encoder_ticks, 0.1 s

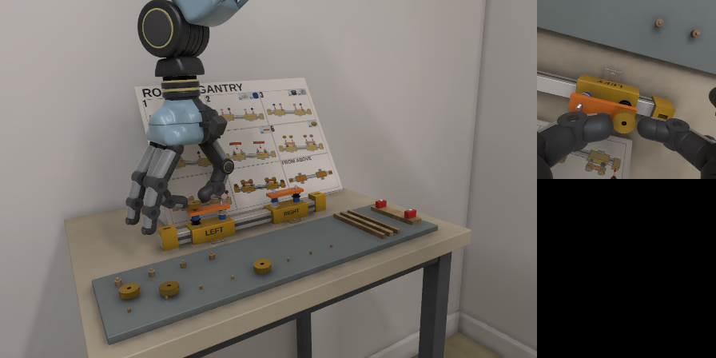R joints 31 66 16 60 -18 56 -65, 864 -337 70, 0 0 -100, 62 78 0, 22, tips 0 -25 158, 30 94 176, 0 21 160, -30 95 176. Torso joints 620. Camera 618 261 272, 18 -95 -26, -98 -17 -5
2396,2795,2235,2735,1840,2688,1313,22,0,-25,158,30,94,176,0,21,160,-30,95,176,620

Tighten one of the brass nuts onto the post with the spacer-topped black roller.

2422,2800,2287,2740,1787,2694,1081,23,0,-25,157,30,111,167,0,21,160,-30,114,166,620
